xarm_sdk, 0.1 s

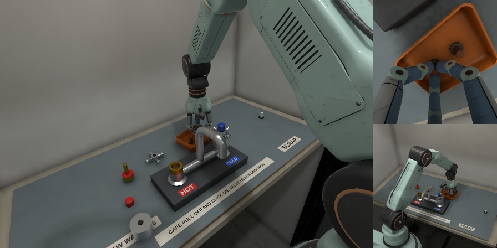R 500 -127 45, 0 0 -100, 86 50 0, 8, tips 0 -11 147, 10 5 147, -13 7 147. Base. Camera -1 254 456, 72 -47 -51, -58 -81 -8
arm.set_servo_cartesian([500.5, -126.6, 45.3, -180.0, 0.0, 120.2])
arm.set_gripper_position(50)
arm.move_thumb(0.0, -10.7, 146.5)
arm.move_index(9.8, 5.4, 146.5)
arm.move_middle(-12.8, 6.9, 146.5)
base.move(0.0, 0.0, 0.0)

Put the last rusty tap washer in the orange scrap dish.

arm.set_servo_cartesian([500.4, -126.6, 50.2, -180.0, 0.0, 120.2])
arm.set_gripper_position(110)
arm.move_thumb(0.0, -18.3, 146.5)
arm.move_index(16.3, 9.4, 146.4)
arm.move_middle(-18.8, 10.4, 146.4)
